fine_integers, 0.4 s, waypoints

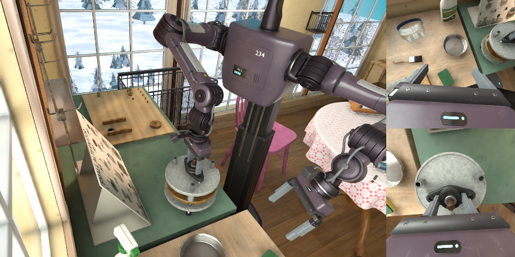R 451 48 169, 0 0 -100, -34 -94 0, 54. L 492 394 258, 44 -36 -83, -64 -77 0, 110. Base. Camera 1032 481 836, -64 -51 -57, -67 73 11
45056,4761,16869,-30917,5384,52,5358,49207,39379,25842,26583,-9623,8225,11000,0,0,0

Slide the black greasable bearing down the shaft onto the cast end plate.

45072,4794,15521,-30870,5425,70,4360,49209,39388,25837,26592,-9631,8222,11000,-4,0,2
